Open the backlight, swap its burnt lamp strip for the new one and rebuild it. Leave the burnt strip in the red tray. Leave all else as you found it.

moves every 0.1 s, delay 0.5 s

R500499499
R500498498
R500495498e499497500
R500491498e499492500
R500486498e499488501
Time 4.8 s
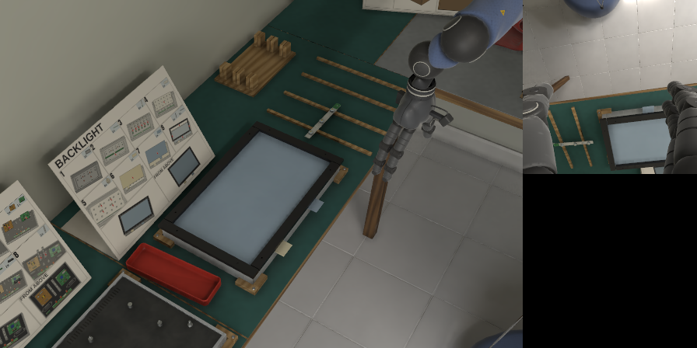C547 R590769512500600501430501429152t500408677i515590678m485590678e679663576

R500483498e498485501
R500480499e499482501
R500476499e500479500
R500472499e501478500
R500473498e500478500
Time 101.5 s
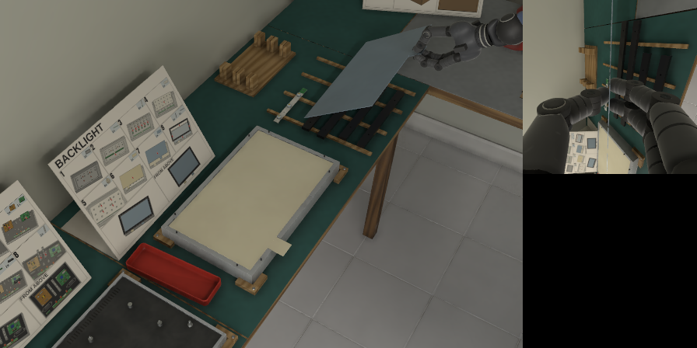C547 R615772615431558543549582469000t500490675i515507677m485508676e770687534

R501513499
R504514497503499501500
R508518494505499502500
R515529490504499501500
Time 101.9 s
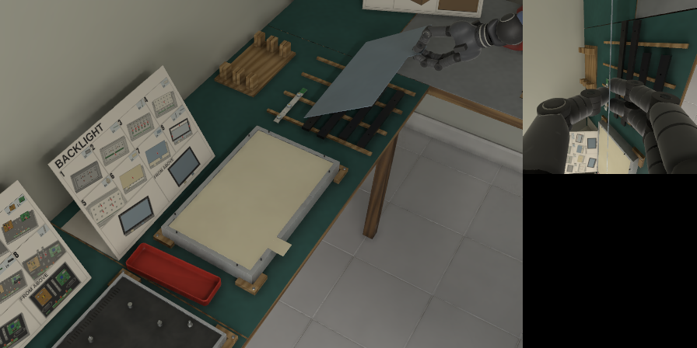C547 R615773615431558543549581468000t500490675i515507677m485508676e770687534

R519537488m500481491
R521546487e497506502
R518549488e491506504
R514548490e485508506
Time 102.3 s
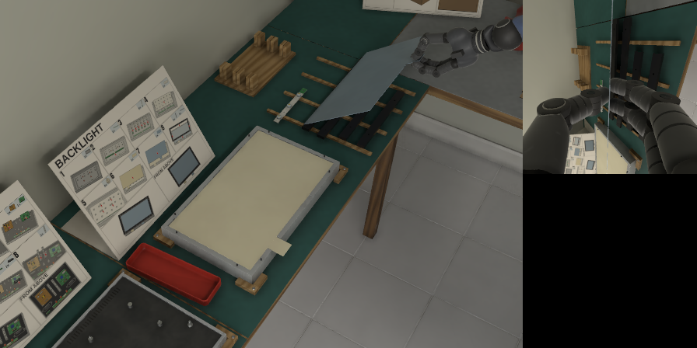C547 R615780615432560542549580466000t500490675i515507677m485508676e768688535

R511548492501500500500
R507539494
R504530497
R502519497
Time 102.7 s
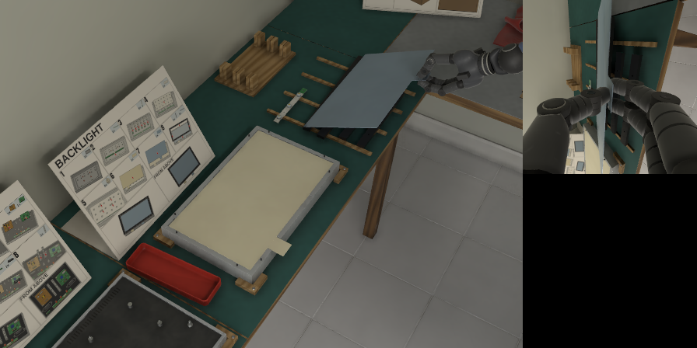C547 R622795611431558543549581469000t500491675i515508677m485508676e769690534

R501510498t500527485i500476487m500478489
R500503499
hold
hold
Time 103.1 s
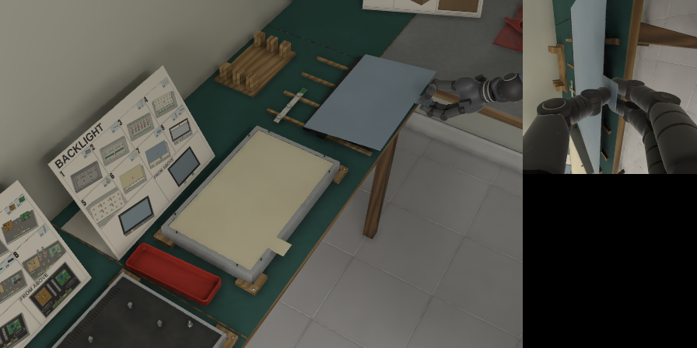C547 R626815608430557544548582470000t500491675i515509678m485509677e764694536

hold
R500498498t500514493i500487494m500488495
Rt500501500i500499500m500499500
Rt500498500i500501500m500501500
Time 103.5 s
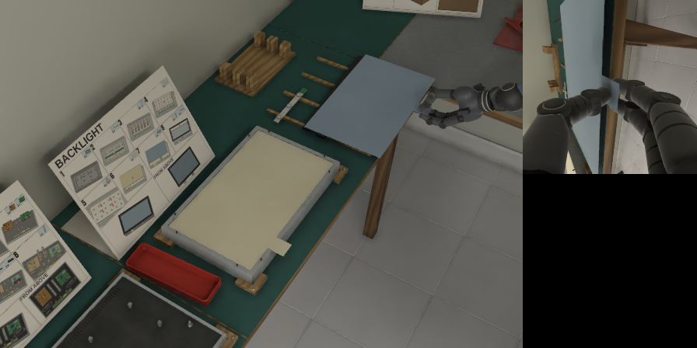C547 R627821608430557544548582470000t500491675i515509678m485510677e761696537

Rt500497500i500502500m500502500
Rt500496500i500503499m500503499
Rt500491500i500509499m500507499
R501498499t500487501i500511499m500511500
Rt500491501i500508500m500508500
hold
Rm500501500
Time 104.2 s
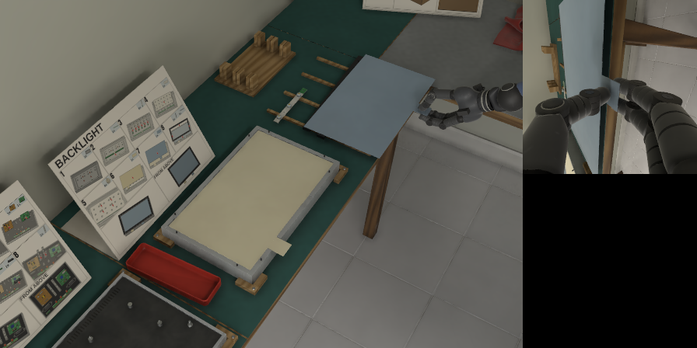C547 R626821608431557544548582470001t500489675i515512679m485513678e761696537

hold
hold
hold
R501498498
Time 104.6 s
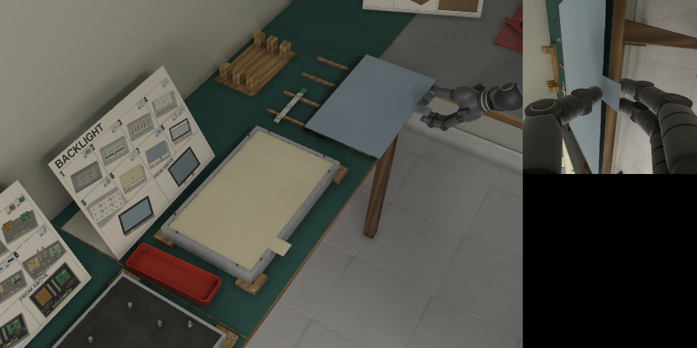C547 R627821608431557544549582470022t500477676i515522678m485522678e761696537

R506498495
R516498489
R517497477
R507496463
R488496451
R471496446e488502505
R460496444e477504509
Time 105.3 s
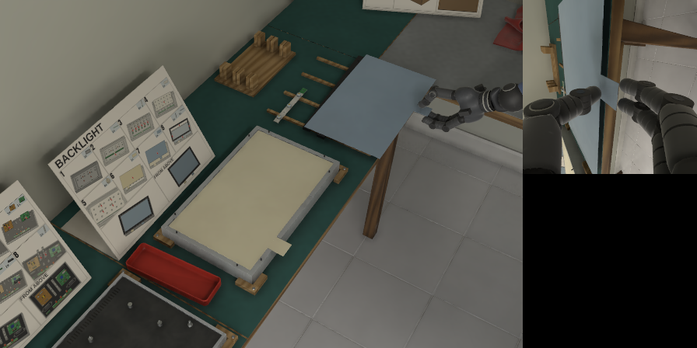C547 R628822607431557544549582470024t500476676i515523678m485523678e762696537

R456496445e473506510
R458497445e470509510
R458496445e465508511
R457495445
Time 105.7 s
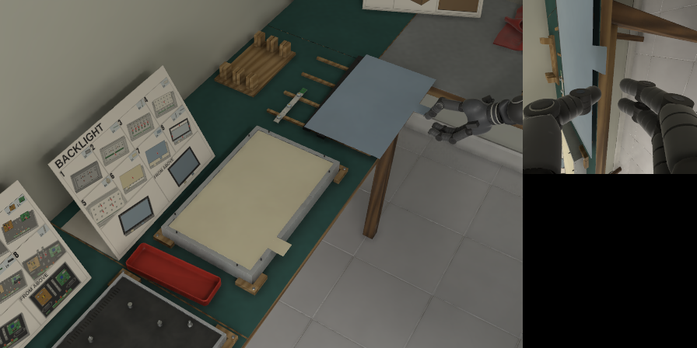C547 R628821591431557544549582470024t500476676i515523678m485523678e767695534

R456495444
R457496444499500500500
R457496443e452512508
R457495444500500500500e448511507
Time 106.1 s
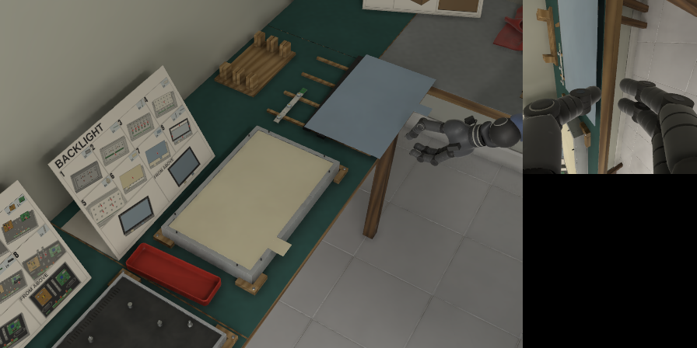C547 R610820569431557544549582470024t500476676i515523678m485523678e757697538

R457495444e446513505
R458496445e446515502
R457496444e444515500
R457496444e442516497
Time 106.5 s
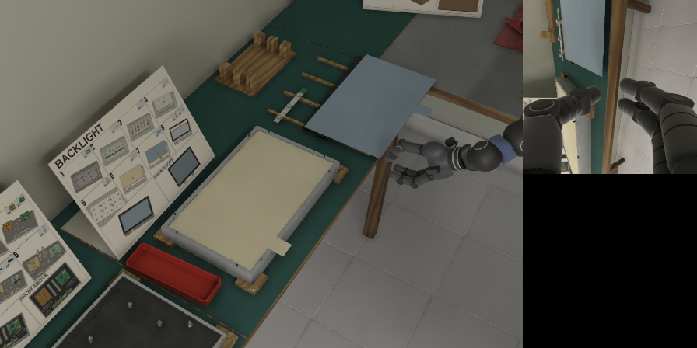C547 R592818546431558544549582469024t500476676i515523678m485523678e741702543

R458496444e442517494
R457495444e442518491
R457495444e444521488
R458496445e447525484
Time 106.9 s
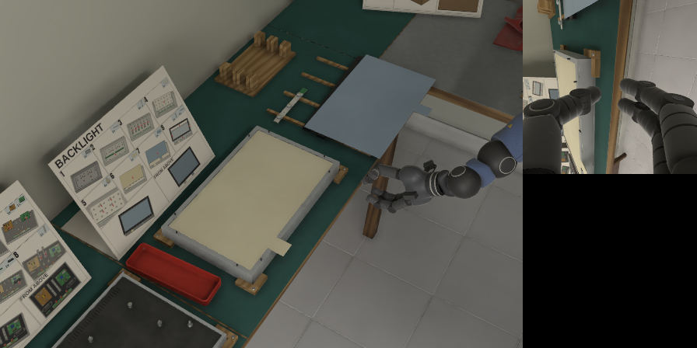C547 R574817523431558544549582470024t500476676i515523678m485523678e719707545

R459497445e450531480
R459496445e454536477
R461497447e460541474
R465496460e469534477
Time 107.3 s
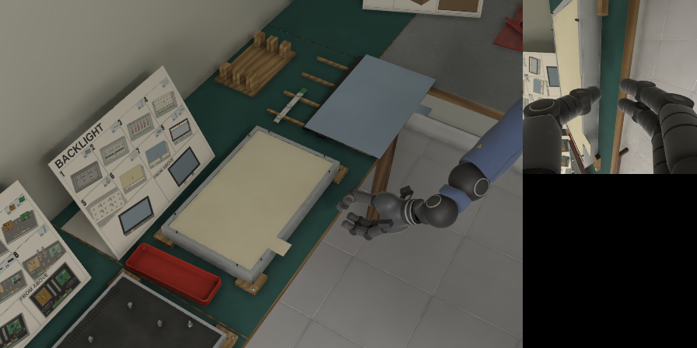C547 R556816500431557544549582470024t500476676i515523678m485523678e694714543

R470497477e478523482
R480497492e488510491
R491499498e495502497
R498498499e498498500
